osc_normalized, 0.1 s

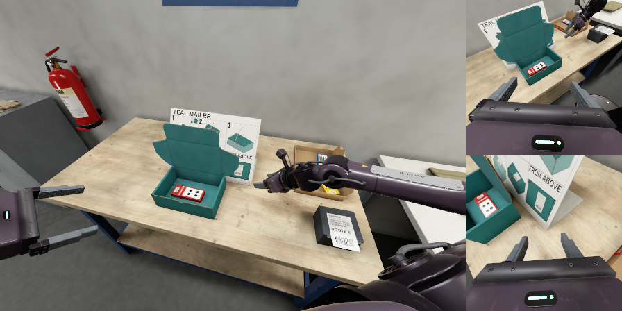R 510 -303 107, 67 24 -71, 31 -95 -3, 67. L 455 209 281, 36 -76 -54, -93 -31 -18, 110. Base. Head -21 41. Camera 132 -30 633, 70 -27 -66, -36 -93 0

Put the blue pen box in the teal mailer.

[0.019, -0.148, -0.018, 0.008, 0.003, -0.093, -0.22, 0.000, 0.000, 0.000, 0.000, 0.000, 0.000, -1.00, 0.000, 0.000, 0.000, 0.000, 0.000]
